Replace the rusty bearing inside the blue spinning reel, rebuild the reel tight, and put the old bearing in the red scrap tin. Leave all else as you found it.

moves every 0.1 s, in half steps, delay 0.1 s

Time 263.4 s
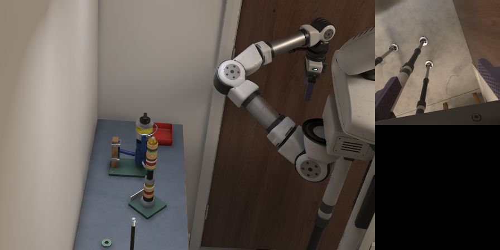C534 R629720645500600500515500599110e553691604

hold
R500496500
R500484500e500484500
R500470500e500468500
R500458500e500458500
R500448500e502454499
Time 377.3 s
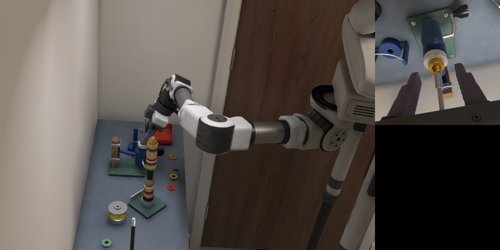C534 R490759610457590499504500400049e538689524

R498528501
R498530501
R500524500
R500514500
hold
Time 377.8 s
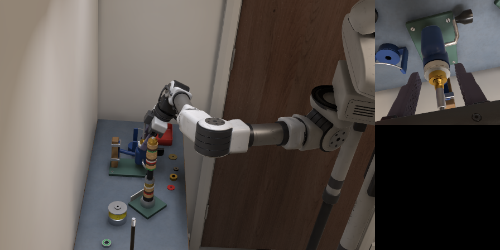C534 R490765610457591499504500400049e537692524

hold
R500500500500500500460
R500500500500500500460
R500500500500500500460
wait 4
R500500500500500500460
R500500500500500500490
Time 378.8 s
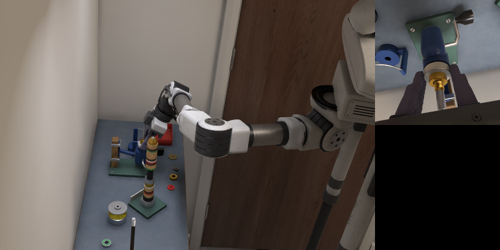C534 R490765610457590499504500400035e537693524

R500500500500500500490
R500500500500500500490
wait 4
R500486500
R500468500
R500452500
R500442500
R500436500
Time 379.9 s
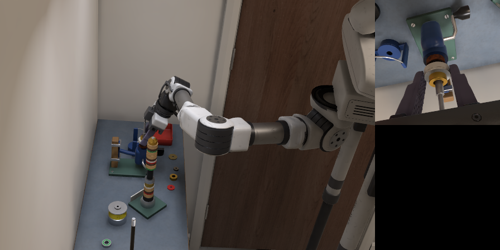C534 R490759610457590499504500400035e538689524

R500432500
R500432500
R498434501
R498434501
R500436500
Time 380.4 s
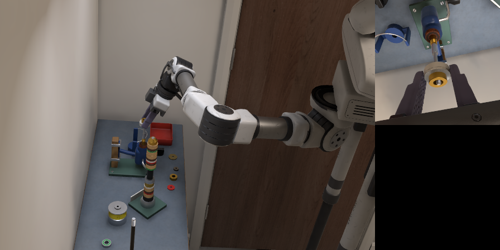C534 R490741610457590499503500400035e539680523

R505446502
R513462505
R524488508
R535514512
R543540515
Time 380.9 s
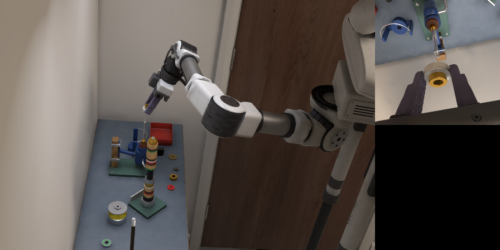C534 R493730611457590499503500400035e541674524

R547560515
R547574515
R542580513
R533584508
R523586507
